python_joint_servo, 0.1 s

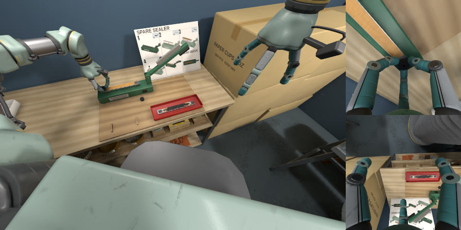R joints 113 36 -80 106 -116 136 114, 423 -159 329, 0 0 -100, 0 100 0, 142, tips 0 -82 147, 71 41 147, -71 41 147. L joints 110 64 -123 80 -106 92 -172, 496 505 97, 0 0 -100, -92 -39 0, 23, tips 0 20 146, 16 -10 146, -18 -9 146. Torso joints 361. Base. Camera 95 16 544, 55 12 -83, 21 -98 0
right.servo_j([1.977, 0.628, -1.392, 1.844, -2.018, 2.376, 1.991])
right.gripper.move(0.142)
right.move_thumb(0.000, -0.082, 0.147)
right.move_index(0.071, 0.041, 0.147)
right.move_middle(-0.071, 0.041, 0.147)
left.servo_j([1.913, 1.111, -2.141, 1.390, -1.848, 1.604, -3.005])
left.gripper.move(0.023)
left.move_thumb(0.000, 0.020, 0.146)
left.move_index(0.016, -0.010, 0.146)
left.move_middle(-0.018, -0.009, 0.146)
torso.move(0.361)
base.move(0.000, 0.000, 0.000)

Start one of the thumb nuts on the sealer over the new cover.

right.servo_j([1.978, 0.629, -1.392, 1.845, -2.018, 2.376, 1.992])
left.servo_j([1.901, 1.117, -2.118, 1.394, -1.862, 1.616, -2.694])
left.gripper.move(0.028)
left.move_thumb(0.000, 0.023, 0.146)
left.move_index(0.018, -0.011, 0.146)
left.move_middle(-0.019, -0.009, 0.146)
